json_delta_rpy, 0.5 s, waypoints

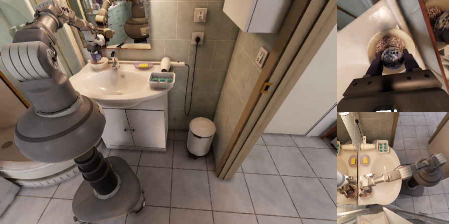R 396 604 80, 6 20 -98, 91 40 14, 55. Camera 58 -645 583, 47 55 -69, 76 -66 0

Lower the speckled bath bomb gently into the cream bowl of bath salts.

{"arm": {"position": {"x": -0.2, "y": -1.5, "z": -34.2}, "grip": 0.53}}
